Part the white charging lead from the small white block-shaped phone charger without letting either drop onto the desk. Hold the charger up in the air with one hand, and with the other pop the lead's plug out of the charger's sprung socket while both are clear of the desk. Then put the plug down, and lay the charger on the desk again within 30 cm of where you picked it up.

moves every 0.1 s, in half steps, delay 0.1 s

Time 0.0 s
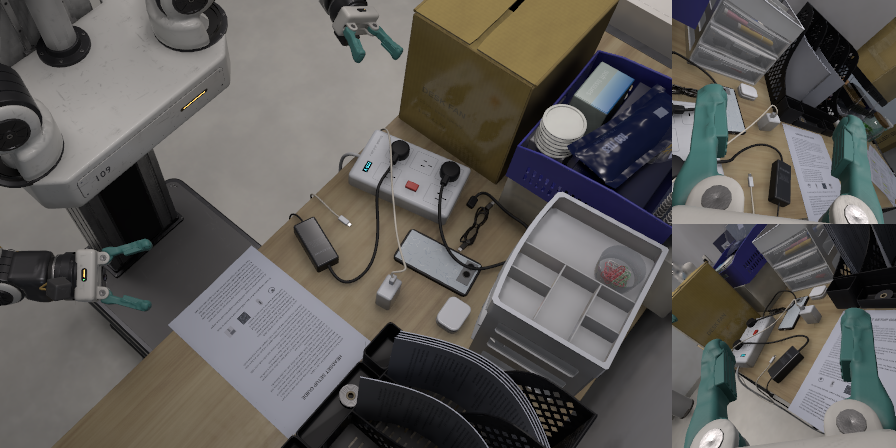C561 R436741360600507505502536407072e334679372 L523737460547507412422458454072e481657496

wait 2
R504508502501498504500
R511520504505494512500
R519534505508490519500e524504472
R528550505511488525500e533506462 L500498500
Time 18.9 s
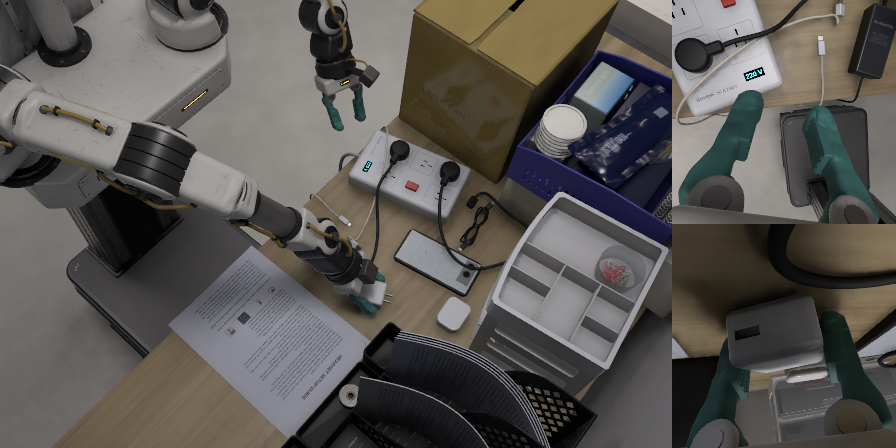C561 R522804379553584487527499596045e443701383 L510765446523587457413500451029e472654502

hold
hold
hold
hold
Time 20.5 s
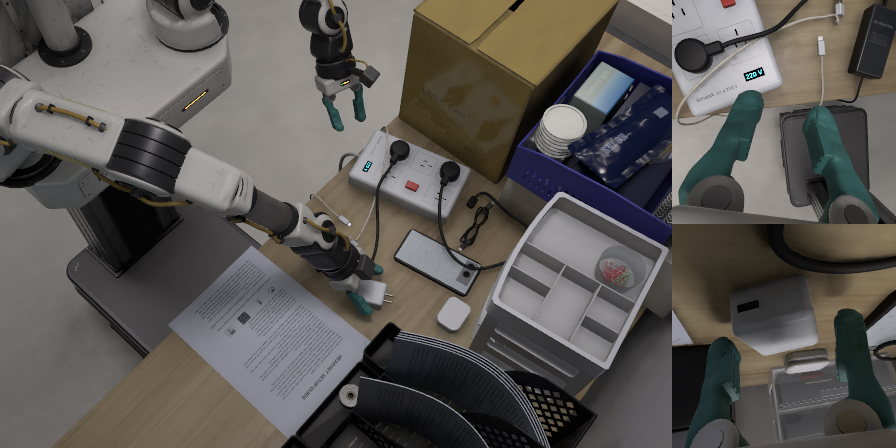C561 R520799379553584487527498596065e442697382 L510765446523587457413500451029e472654502

R454410510
R448412512
R449418514
R456434510
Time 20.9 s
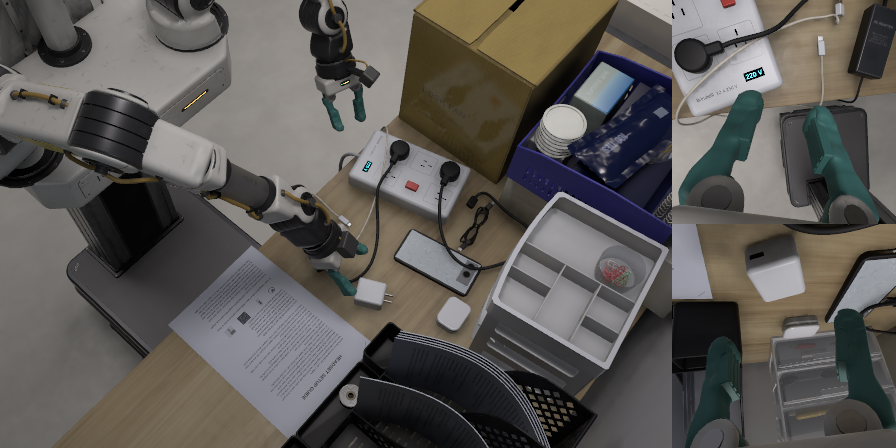C561 R511782381553584486527499596065e435680380 L510765446523587457413500451029e472654502

R467452507
R478468505
R487484503
hold
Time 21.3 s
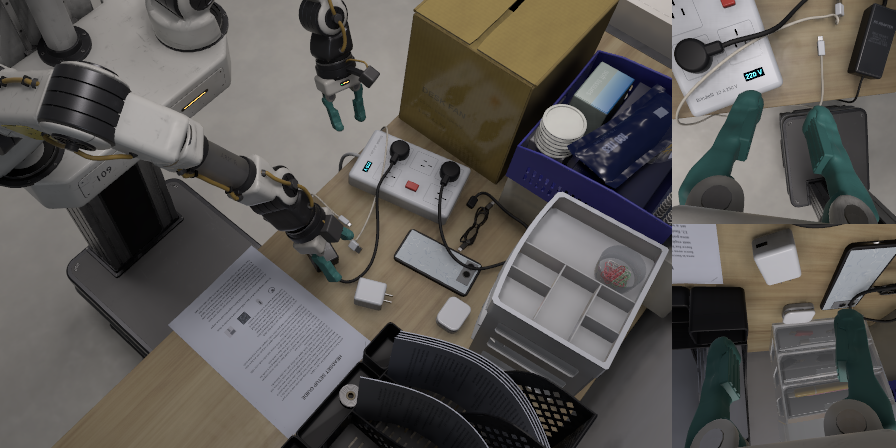C561 R506773383553584486527499596065e429670381 L510765446523587457413500451029e472654502

hold
hold
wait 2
R496498498
R496496498
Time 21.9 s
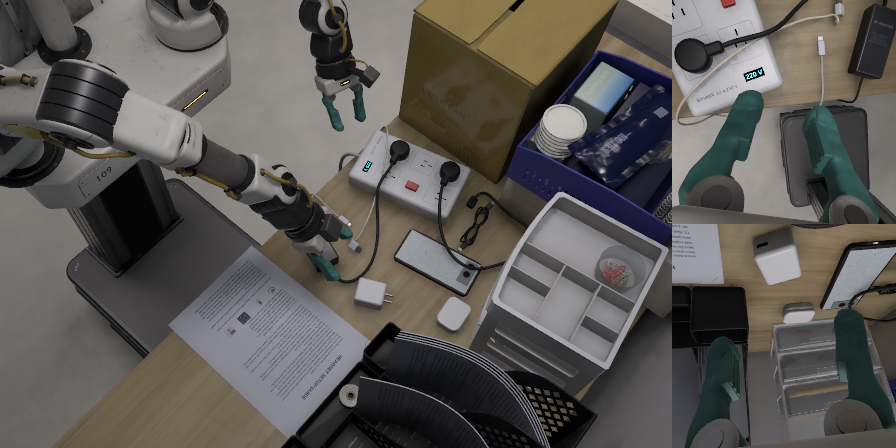C561 R506773383553584487527499596065e428669382 L510765446523587457413500451029e472654502

hold
hold
hold
hold
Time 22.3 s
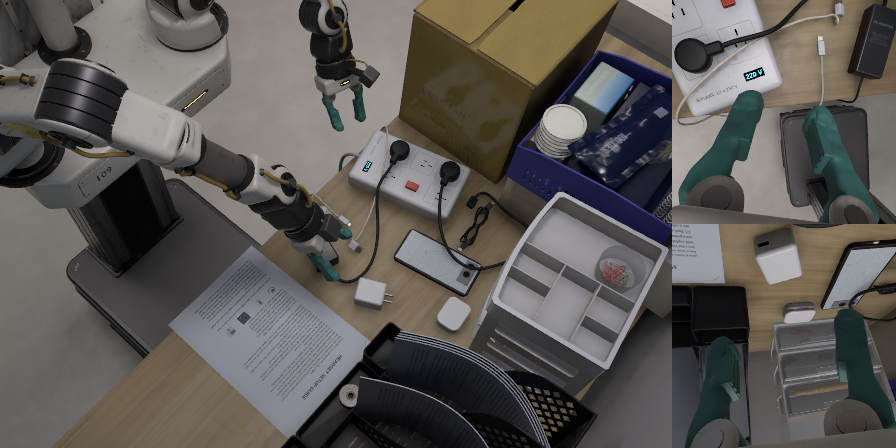C561 R506773383553584487527499596065e428669382 L510765446523587457413500451029e472654502

hold
hold
hold
hold
